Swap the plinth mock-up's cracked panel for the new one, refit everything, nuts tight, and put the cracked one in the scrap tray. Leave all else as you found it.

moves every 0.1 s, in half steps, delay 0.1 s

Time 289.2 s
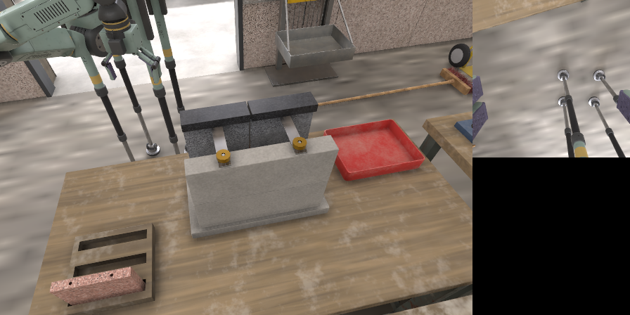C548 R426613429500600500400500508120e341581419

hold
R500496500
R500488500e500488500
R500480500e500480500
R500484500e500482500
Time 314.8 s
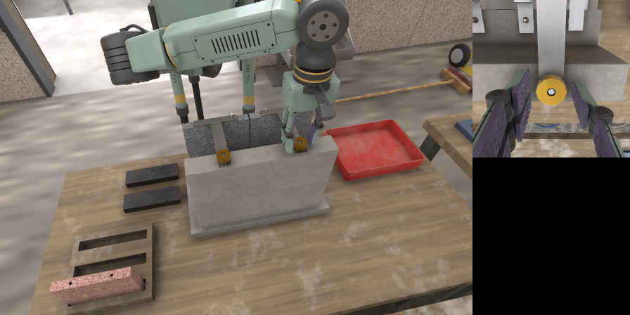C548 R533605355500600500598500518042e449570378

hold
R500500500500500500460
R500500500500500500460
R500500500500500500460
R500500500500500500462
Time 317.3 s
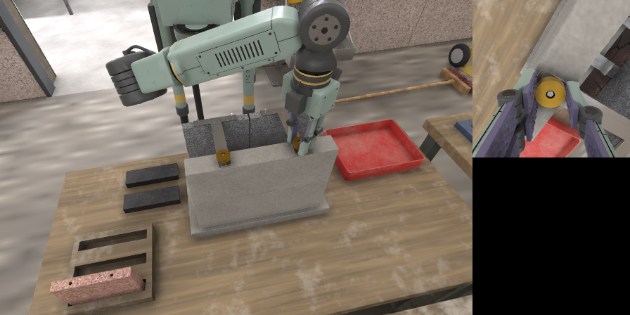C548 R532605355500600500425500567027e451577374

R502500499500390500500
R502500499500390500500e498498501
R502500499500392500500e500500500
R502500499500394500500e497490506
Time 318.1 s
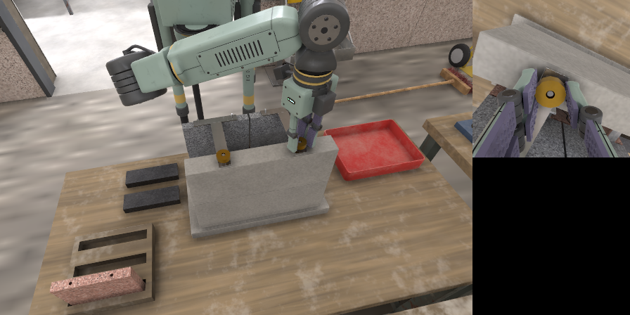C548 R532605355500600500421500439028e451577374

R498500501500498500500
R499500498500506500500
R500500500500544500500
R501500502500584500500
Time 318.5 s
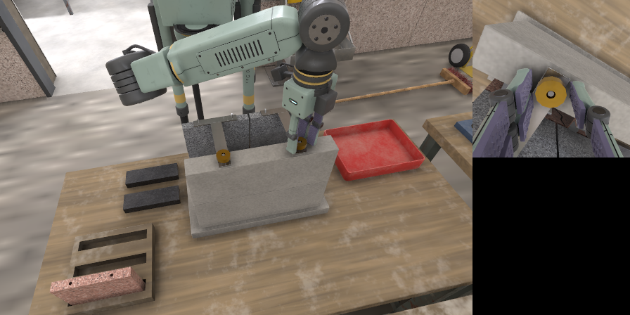C548 R532605355500600500423500436037e451577374

R500498500500604500500
R500500500500608500500
R500500500499608498500
R500500500499610498500e494486510
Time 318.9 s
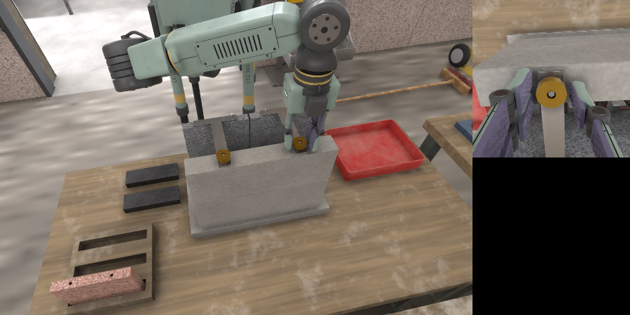C548 R533605355500600500400500497037e450571377

R500498500500610500500e497494504
R500500500502608499500e501502497
R500500500500608500500e499496503
R500500500500610500500e500502500
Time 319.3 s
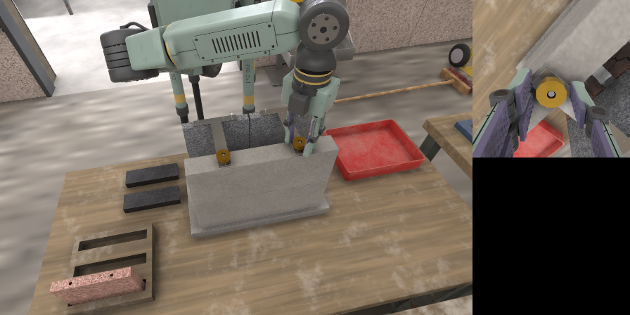C548 R533605355500600500427500568037e449569379

R500500500500612500500e501506497
R500500500500608500500e500502500
R500502500500608500500e500500500
R500500500500608500500e498498501
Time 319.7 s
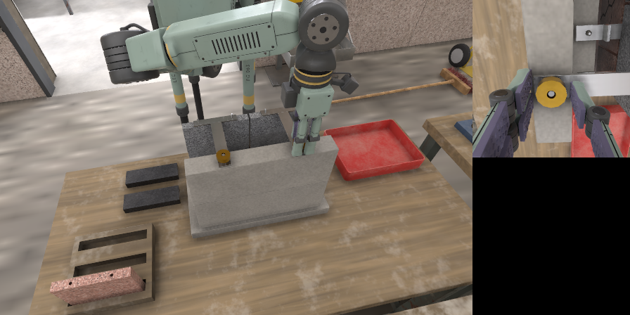C548 R532605355500600500496500600037e449569379

R500500500500610500500e500506496
R500500500500610500500e499498503
R500500500500610500500e500502500
R500500500500608500500e499494503
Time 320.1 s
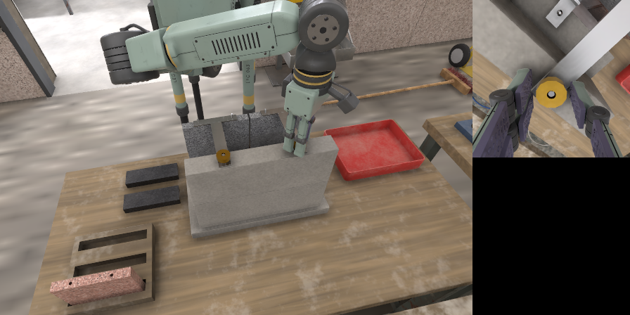C548 R532605355500600500567500574037e449569379

R502500499500608500500e499502498
R500500500500608500500e500500500
R500500500500608500500e501506497
R500500500500610500500e499496503
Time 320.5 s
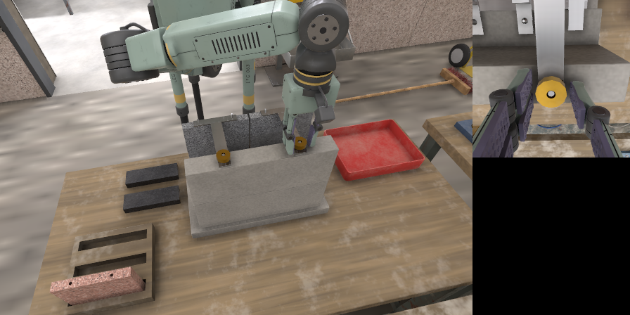C548 R533605355500600500600500507037e449569379

R500500500500608500500e500500500
R500500500500610500500e499496503
R500500500500610500500e500500500
R500500500500606500500
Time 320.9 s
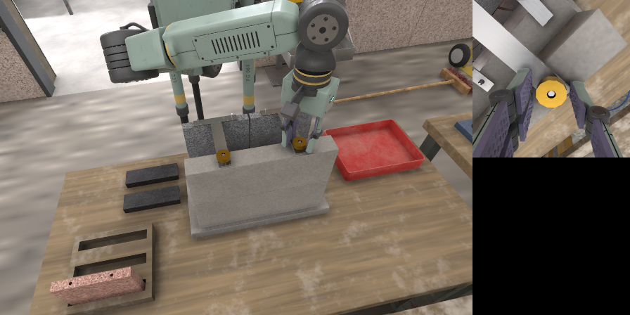C548 R533605355500600500575500434037e449569379

R500500500500584500500e499482512
R500498500500560500500
R500500500500532500500
R500500500500512500500
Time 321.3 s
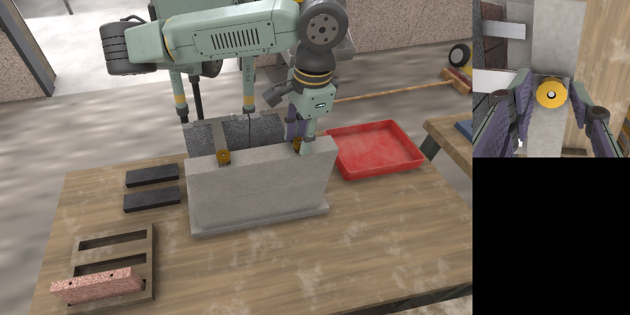C548 R533605355500600500524500403037e449566381

hold
R500500500500500500463
hold
hold
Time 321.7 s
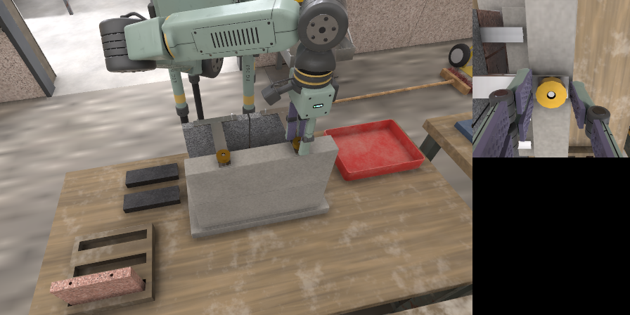C548 R533605355500600500518500402037e449565381

hold
hold
hold
hold
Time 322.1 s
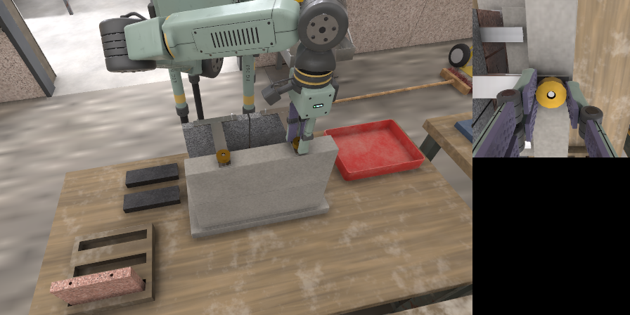C548 R533605355500600500518500402027e449565381

hold
hold
hold
R500500500500456500500
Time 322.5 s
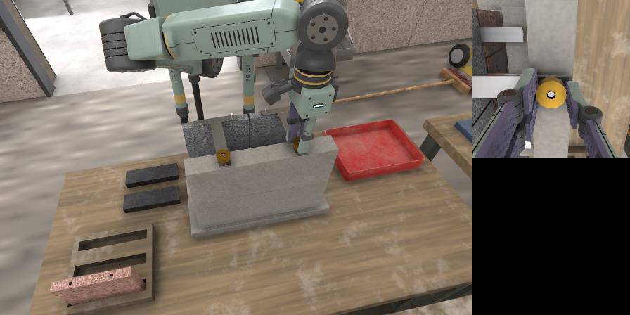C548 R533605355500600500518500402027e449565381

R500500500500412500500
R500500500500394500500
R500500500500394500500e507542474
R500500500500392500500
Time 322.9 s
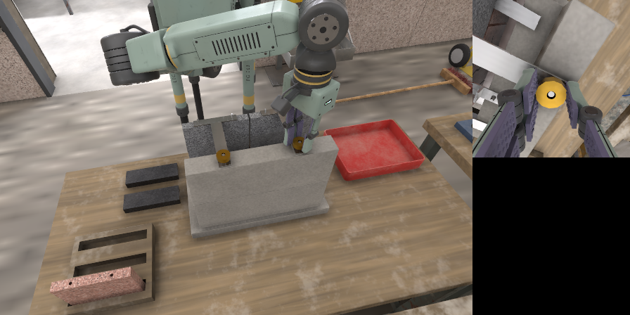C548 R533605355500600500569500428027e449570378

R500500500500388500500
R500500500500390500500e506518490
R500500500500392500500e503508496
R500500500500392500500
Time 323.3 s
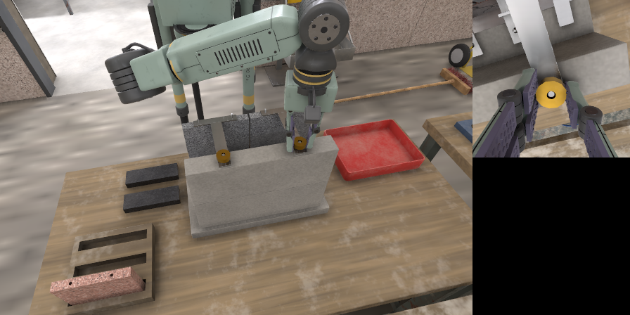C548 R532605355500600500600500498027e450577374

R500500500500390500500e502502499
R500500500500390500500e498498501
R500500500500390500500e497490504
R500500500500392500500
